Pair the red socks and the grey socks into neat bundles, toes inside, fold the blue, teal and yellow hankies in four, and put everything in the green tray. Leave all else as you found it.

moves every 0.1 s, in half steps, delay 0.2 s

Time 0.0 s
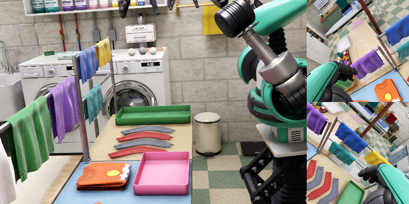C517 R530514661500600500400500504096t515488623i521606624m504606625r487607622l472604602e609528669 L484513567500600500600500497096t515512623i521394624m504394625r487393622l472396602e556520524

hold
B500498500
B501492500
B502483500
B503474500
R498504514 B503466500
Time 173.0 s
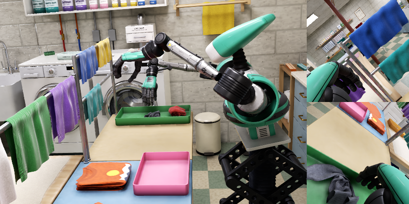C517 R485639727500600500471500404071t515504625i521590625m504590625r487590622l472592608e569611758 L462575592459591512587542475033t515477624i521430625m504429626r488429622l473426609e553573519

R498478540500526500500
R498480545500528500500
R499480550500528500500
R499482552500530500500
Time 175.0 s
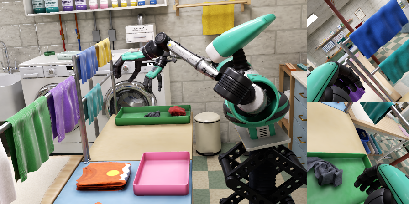C517 R490631741500600501421500439040t515518625i521573626m504573625r487574622l472576609e590600761 L462575592459591512587542475033t515477624i521430625m504429626r488429622l473426609e553573519

R531512449497514500500t500504499i500496499m500498499
R530512451499514498500t500502500i500500499m499500500e535484495
R528516455500512500500i500501500m500501500e530492496
R525516457500512500500m500501500e525490496
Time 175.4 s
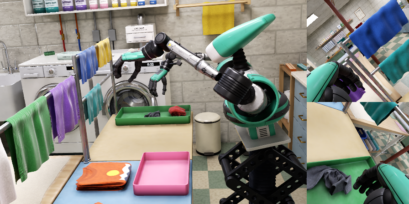C517 R496633731500600500415500447032t515523624i521569625m504571625r487572622l472574609e598595760 L462575592459591512587542475033t515477624i521430625m504429626r488429622l473426609e553573519

R523518458498514501500
R524524460500514500500
R523526461498514501500
R522532464498514501500
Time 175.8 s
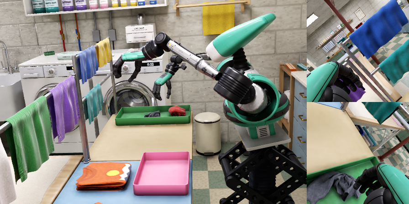C517 R501637722500600500410500455034t515523625i521571625m504572625r487572622l472574609e603592759 L462575593459591512587542475033t515477624i521430625m504429626r488429622l473426609e554572519

R521536468498514501500
R519536469500514500500
R516536475500510500500
R512536480498506501500
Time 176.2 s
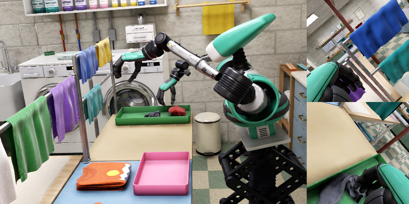C517 R506644715499600500406499465034t515523625i521571625m504572625r487572622l472574609e606590758 L462575592459591512587542475033t515477624i521430625m504429626r488429622l473426609e554572519

R507534487498504501500
R505534491
R503532495
R503530497
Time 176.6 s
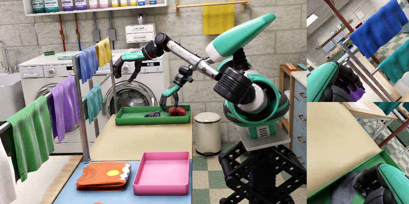C517 R508651711498600499405498469034t515523625i521571625m504572625r487572622l472574609e605589758 L462575592459591512587542475033t515477624i521430625m504429626r488429622l473426609e554572519

R503528497
R503524497
R502520499
R500516500
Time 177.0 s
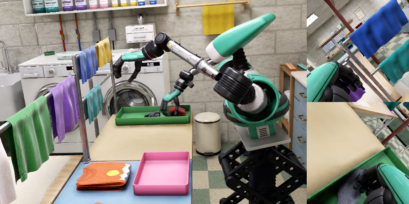C517 R508658710498600499405498469034t515523625i521571625m504572625r487572622l472574609e604590758 L462575592459591512587542475033t515477624i521430625m504429626r488429622l473426609e554572519

R500514500
R500512500
R500510500
R500508500
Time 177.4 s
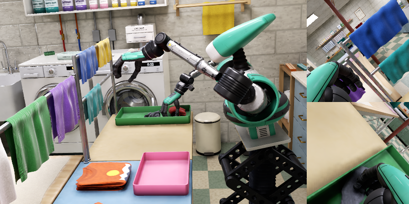C517 R508661710498600499405498469034t515523625i521571625m504572625r487572622l472574609e603590758 L462575592459591512587542475033t515477624i521430625m504429626r488429622l473426609e554572519

hold
hold
Rm500500501
hold
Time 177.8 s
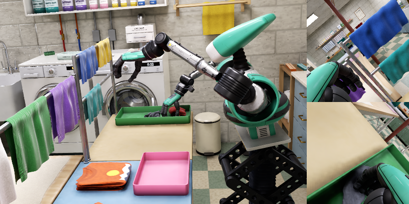C517 R508662710498600499405498469034t515523625i521571625m504571625r487572622l472574609e603590759 L462575592459591512587542475033t515477624i521430625m504429626r488429622l473426609e554572519

Rt500504499i500498500m500498500r500497500l500497500
R500504500t500506500i500496500m500495500r500495500l500495500
R497506500i500496500r500495500l500495500
R497506500t500504500i500495500m500495500r500495500l500495500
Rt500505500i500495500m500495500r500495500l500495500
R498508501i500495500m500495500r500495500l500494500
